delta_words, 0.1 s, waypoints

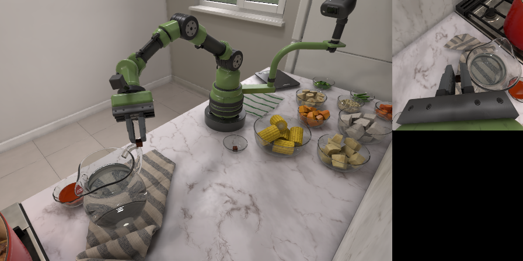R -143 346 431, 19 59 -79, -97 0 -23, 14. Camera 593, -1 61 79, 100 1 0

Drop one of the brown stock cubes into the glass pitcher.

R left 39 down 14 near 27 tipnear 1 cw 11 close 1
